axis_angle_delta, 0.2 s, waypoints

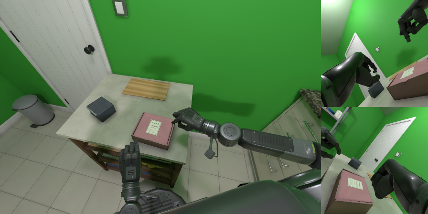R 367 -162 171, 51 45 -73, 55 49 68, 0, tips 21 44 80, 17 47 124, 6 44 74, -10 40 66, -22 38 60. L 314 20 140, 90 -10 -42, -41 11 -91, 6, tips 15 -32 124, 16 -63 125, 6 -43 74, -10 -40 66, -21 -39 60. Base. Head -15 49. Camera 65 -21 648, 64 -17 -75, -25 -97 0

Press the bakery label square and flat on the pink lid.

done
